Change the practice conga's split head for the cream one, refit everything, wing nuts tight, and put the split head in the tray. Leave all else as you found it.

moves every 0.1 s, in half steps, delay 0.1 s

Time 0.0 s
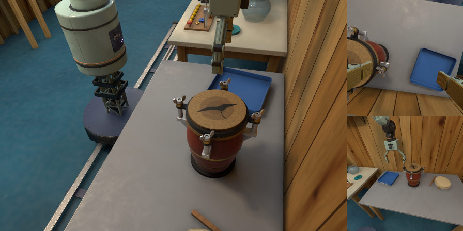C546 R530619430500600500528500596176e467453487

hold
R500484500
R500460500
R500438500
R500432500
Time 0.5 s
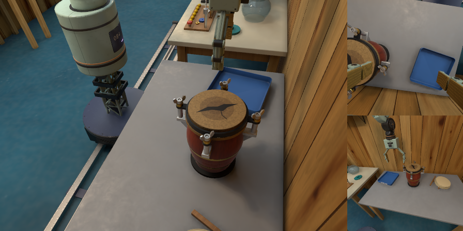C546 R530610430500600500529500596176e464449490

R500436500
R500444500
R500462500
R500484500
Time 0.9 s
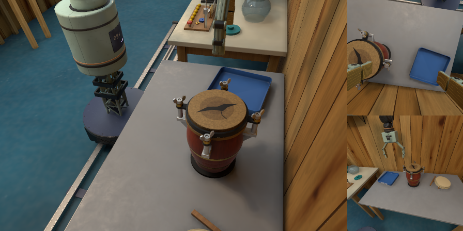C546 R530600430500600500529500596176e460445494

hold
hold
hold
B500497501
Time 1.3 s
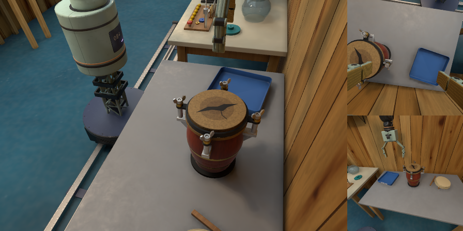C546 R530600430500600500529500596176e460445494

B500490503
B500479506
B500467509
B499457512
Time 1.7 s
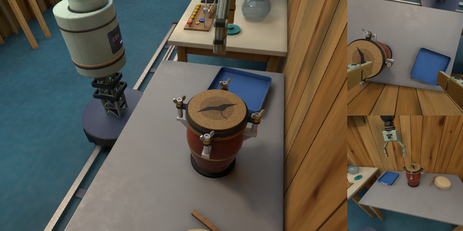C546 R530600423500600500527500596176e459445488

B499449515
B499443517
B498437519
B496434519
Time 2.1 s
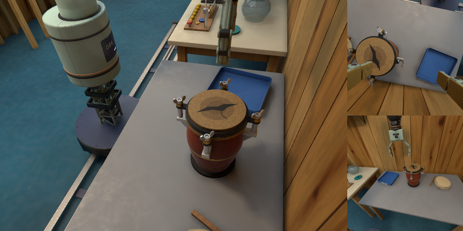C546 R529600408500600500522500598176e456445470

B495433520
B495434519
B494437519
B493442517
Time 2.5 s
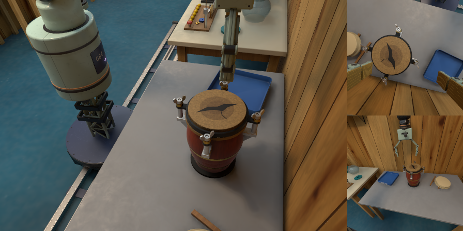C546 R528600393500600500517500599176e451445448

B494449515
B495456513
B495464511
B495475508
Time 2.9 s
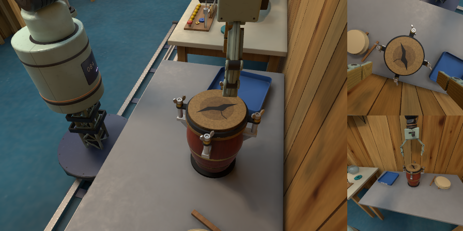C546 R527600381500600500513500599176e448445433

B497486504
hold
hold
hold
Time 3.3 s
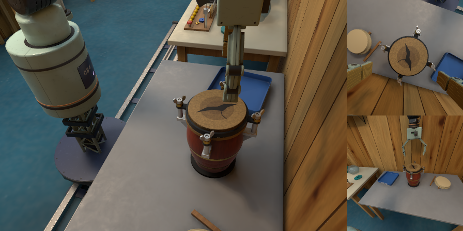C546 R526600379500600500512500599176e447445430

hold
hold
hold
R494500499500530500500
R492500498500562500500
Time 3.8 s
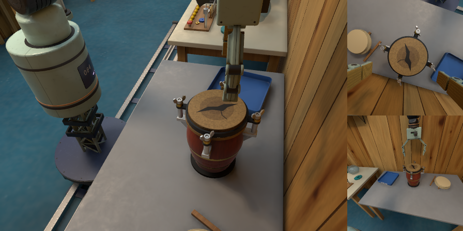C546 R526600379500600500514500599176e447445430

R489500498500576500500
R489500498500576500500
R489500498500574500500
R489500498500574500500
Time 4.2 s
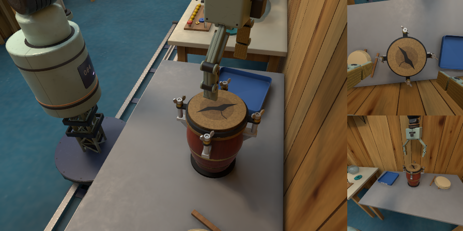C546 R524600378500600500563500577176e445444430

R489500498500574500500
R489500498500576500500
R489498498500576500500
R490500499500574500500
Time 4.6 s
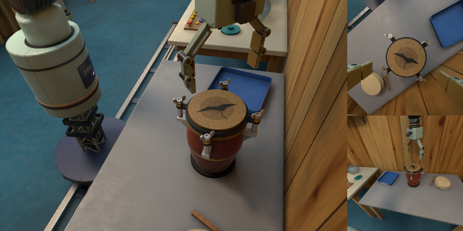C546 R522600378500600500595500533176e444443430

R490500499500572500500
R490500499500568500500
R493500497501544502500
hold
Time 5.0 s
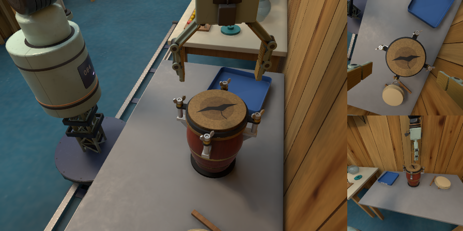C546 R519600377500600500598500482176e443443430

R500500500500502500500
hold
hold
R474514514500524500460
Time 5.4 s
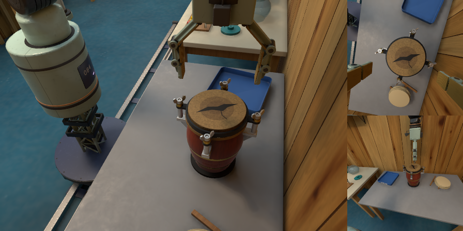C546 R519600377500600500598500479176e443443430

R447530531500552500460
R425540543500570500460
R420544546500578500460
R419540544501576502460
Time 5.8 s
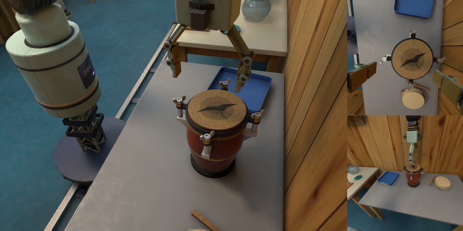C546 R508607384501600500583499444145e438439433

R427536542501568502460
R445536530501556502460
R463534521501544502460
R483522511502524503460
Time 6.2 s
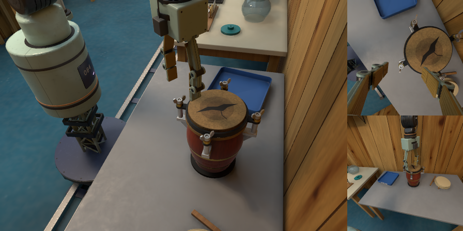C546 R495614391501600499549498413087e435437434

R495508503502508503460
hold
hold
hold
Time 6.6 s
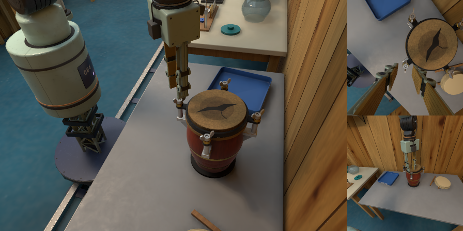C546 R493616392500600500543500409040e436437433

hold
R502520499
R503538498
R503542498
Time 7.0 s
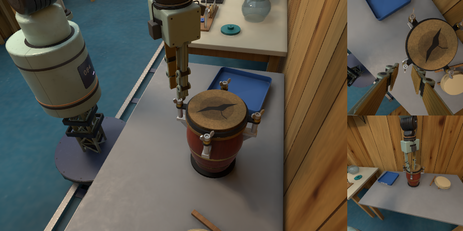C546 R494620392500600500543500410040e438439431

R500528500
R498512501
hold
hold
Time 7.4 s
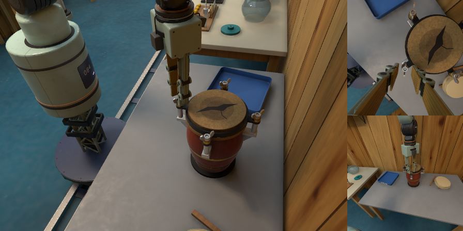C546 R493624392500600500543500410040e440441430

R500500500500500500460
hold
hold
hold
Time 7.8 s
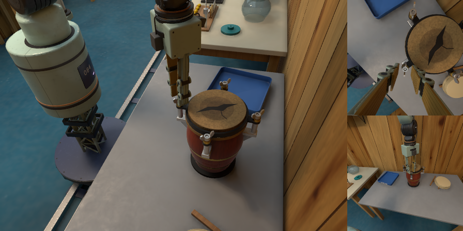C546 R493624392500600500543500410025e440441430

hold
hold
hold
hold
R500500500500466500500
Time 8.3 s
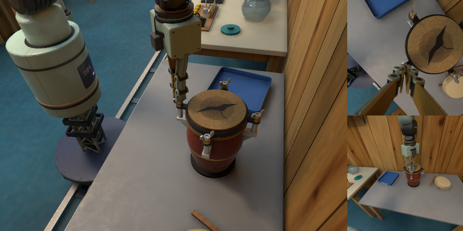C546 R493624392500600500543500410003e440441430

R500500500500432500500
R500500500500416500500
R500500500500416500500
R500500500500414500500
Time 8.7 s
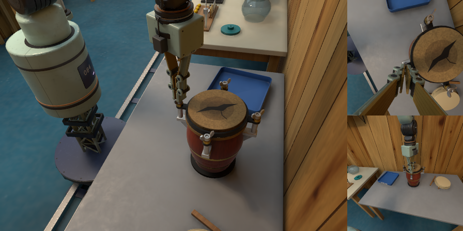C546 R493624392500600500579500438003e440441430

R500500500500416500500
R500500500500414500500
R502500499500414500500
R502500499500416500500
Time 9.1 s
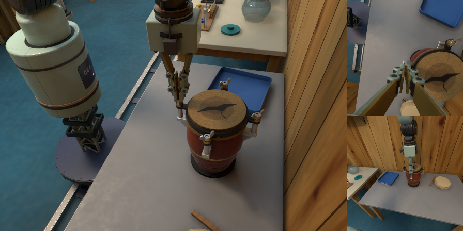C546 R493624392500600500600500503003e440441430

R502500499500416500500
R502500499500414500500
R502500499500416500500
R502500499500434500510
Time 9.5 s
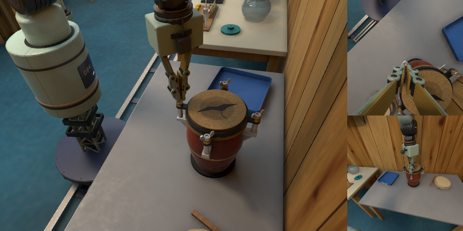C546 R493624392500600500580500560003e440441430

R502500499500466500505
hold
hold
R509500492
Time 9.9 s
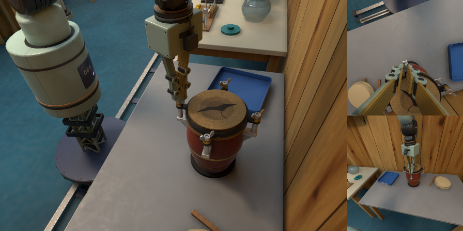C546 R493624392500600500570500572011e440441430

R524500478
R534500464
R538500459
R539500480
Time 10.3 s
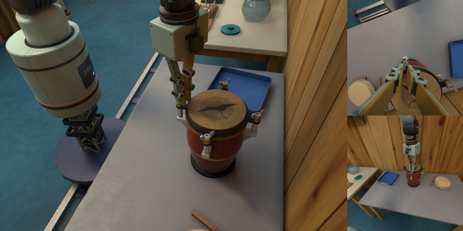C546 R498624386500600500570500571011e443444427

R538500519
R514500552
R476498567
R450498560499500498489
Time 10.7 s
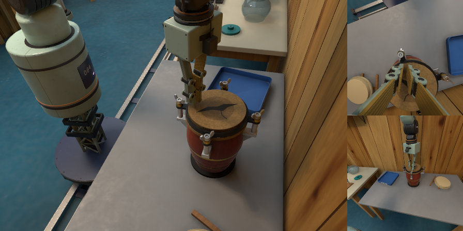C546 R502624393499600500570501571011e445443431

R451498543
R460500523
R461502510
R462500500
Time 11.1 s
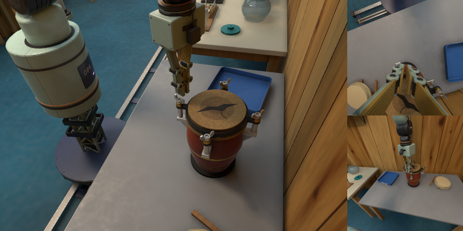C546 R494624399501600499570500571000e440439434

R465500489
R471500480
R474500474
R484500467
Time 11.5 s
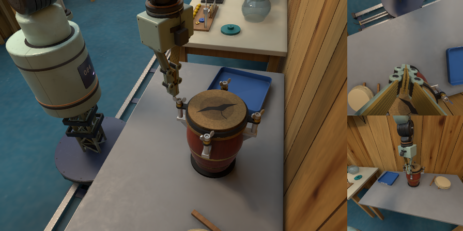C546 R487624396501600500570500571000e436438432

R495500463
R507500462
R516500462
R524500466
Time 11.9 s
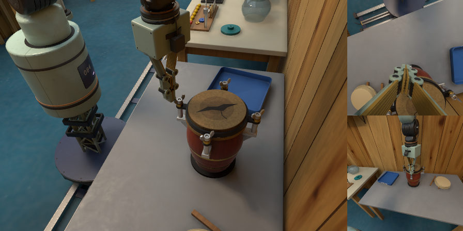C546 R487624389500600501570500571000e436440428

R532500472
R536500482
R539500490
R538500500
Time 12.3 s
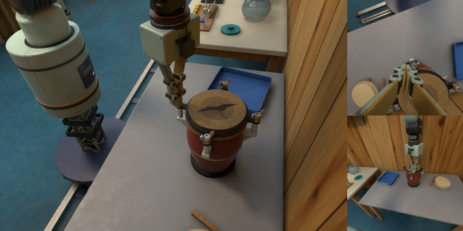C546 R493623384499600500570500571000e440443426

R537500510
R531502518
R524500527
R514500534
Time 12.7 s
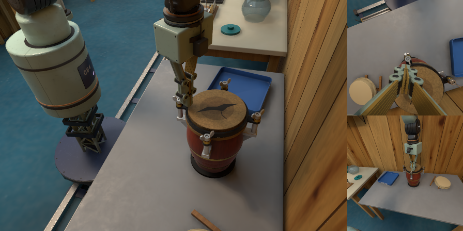C546 R500624387499600500570501571000e444444428

R504498536
R493500538
R483500537
R482500528
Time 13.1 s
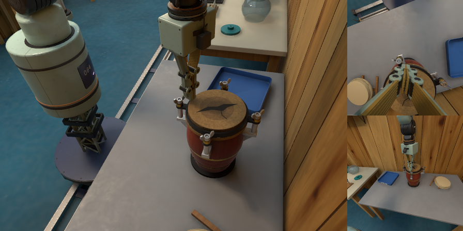C546 R500623394500600499570501571000e443442433

hold
R497502502503500501500
R499500498
hold
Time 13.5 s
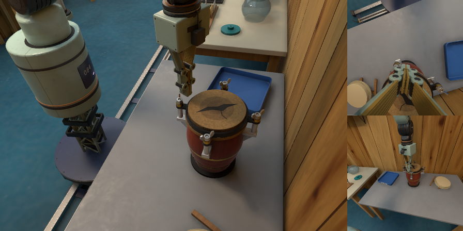C546 R498623396500600500570500571000e443441433

R492500505
R481500515
R469498518
R463498512
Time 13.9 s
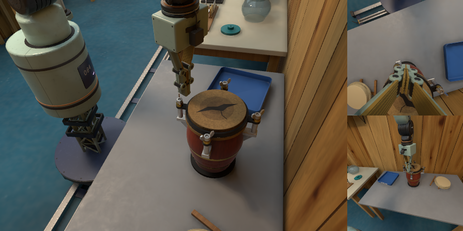C546 R496624398500600500570500571000e441440434

R462498500
R464500492
R469502482
R476502473
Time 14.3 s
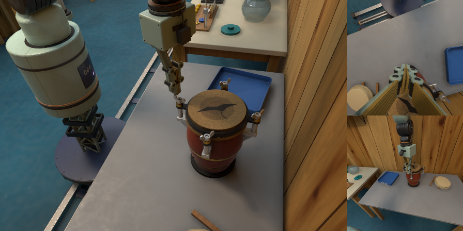C546 R488623398501600500570500571000e437438433

R486500466
R496498464
R507500462
R516500462
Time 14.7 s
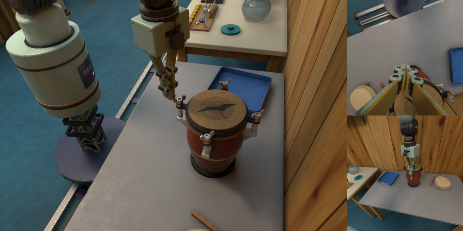C546 R486623391500600501570499571000e436439429

R525500465
R531500471
R535502480
R539500490
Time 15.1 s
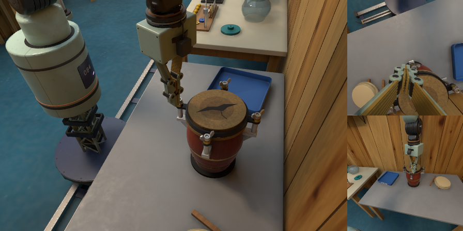C546 R492623384500600501570500571000e439442426

R537502503
R537502510
R531500518
R523500526
